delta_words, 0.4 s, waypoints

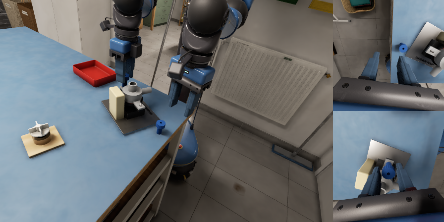R -84 305 551, 0 100 0, 41 0 91, 36. L 89 281 393, 0 100 0, -76 0 65, 42. Base. Camera 418, 11 61 79, 98 -17 0

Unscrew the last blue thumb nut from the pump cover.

R right 0 cw 52 L right 0
